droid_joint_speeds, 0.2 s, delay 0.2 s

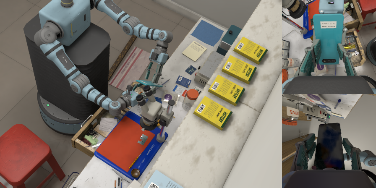R joints 52 8 47 89 -81 86, 586 -61 116, 26 96 -8, -94 24 -25, 75. L joints 75 -9 42 40 -97 -86, 581 -22 151, 13 -70 -70, -93 16 -33, 46. Torso joints 169. Camera 1025 -1138 1739, -23 52 -83, 85 52 10

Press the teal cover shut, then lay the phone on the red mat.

[0.00, 0.01, -0.02, 0.00, -0.01, -0.06, 0.46, 0.00, 0.11, 0.19, 0.08, -0.19, 0.07, 0.29, 0.000]
